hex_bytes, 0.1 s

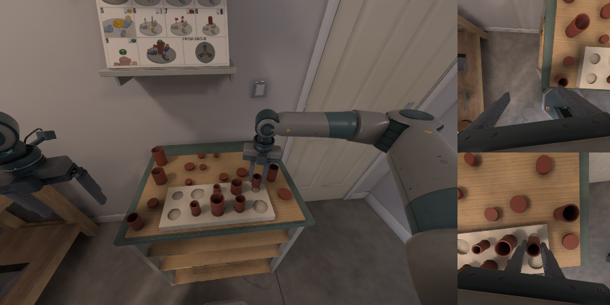R 117 488 418, 0 100 0, 99 0 -16, 36. L -455 410 249, 0 100 1, 96 0 30, 128. Base. Camera 595, 0 64 77, 100 0 0

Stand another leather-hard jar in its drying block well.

800800800800800800BBA8037FB803800800800000800800800
